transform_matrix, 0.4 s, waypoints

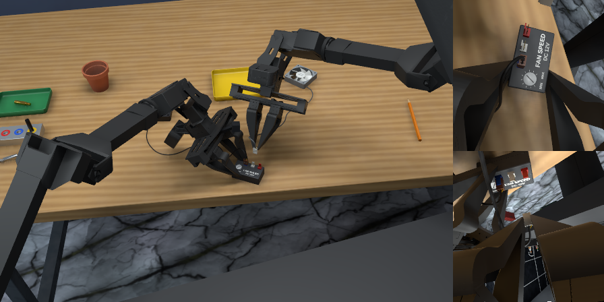R 402 -36 887, -58 46 -67, -61 -79 -2, 7. L 413 -1 818, -38 -45 -81, -77 64 0, 34. Camera -244 165 1567, 68 -15 -72, -26 -96 -5
right matrix: 0.536 -0.608 -0.585 0.402 -0.395 -0.793 0.463 -0.036 -0.746 -0.017 -0.666 0.887; gripper: 0.007
left matrix: -0.520 -0.766 -0.378 0.413 -0.617 0.643 -0.454 -0.001 0.591 -0.003 -0.807 0.818; gripper: 0.034

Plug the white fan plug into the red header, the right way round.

right matrix: 0.530 -0.610 -0.589 0.403 -0.398 -0.793 0.462 -0.035 -0.749 -0.010 -0.663 0.882; gripper: 0.000
left gripper: 0.024
